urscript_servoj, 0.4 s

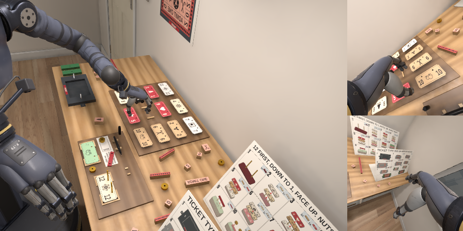R joints 72 44 -49 108 55 -97 47, 572 -214 407, 0 0 -100, 100 0 0, 96, tips 15 -12 123, 21 106 124, 4 106 125, -13 107 122, -28 104 102. L joints 2 54 -21 118 12 -87 81, 445 394 125, 2 2 -100, -68 -73 -3, 60, tips 15 -9 124, 24 -84 125, 7 -84 126, -10 -40 66, -22 -40 59. Torso joints 791. Base. Camera 880 -425 882, -24 73 -64, 92 39 10
servoj([1.2505, 0.7761, -0.8492, 1.8905, 0.9527, -1.7014, 0.8259]) # right
rq_move(0) # right
set_thumb([0.015, -0.012, 0.123]) # right
set_index([0.021, 0.106, 0.124]) # right
set_middle([0.004, 0.106, 0.125]) # right
set_ring([-0.013, 0.107, 0.122]) # right
set_little([-0.028, 0.104, 0.102]) # right
servoj([0.0359, 0.9429, -0.3601, 2.0675, 0.2166, -1.5269, 1.4207]) # left
rq_move(95) # left
set_thumb([0.015, -0.009, 0.124]) # left
set_index([0.024, -0.084, 0.125]) # left
set_middle([0.007, -0.084, 0.126]) # left
set_ring([-0.010, -0.040, 0.066]) # left
set_little([-0.022, -0.040, 0.059]) # left
set_torso([0.791])
set_base([0.000, 0.000, 0.0000])

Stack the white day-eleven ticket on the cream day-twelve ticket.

servoj([1.2490, 0.7762, -0.8502, 1.8907, 0.9509, -1.7001, 0.8260]) # right
servoj([-0.1933, 1.1686, -0.1565, 1.9456, 0.3896, -1.2304, 1.4089]) # left
set_middle([0.007, -0.085, 0.126]) # left
set_base([0.000, 0.000, -0.0002])
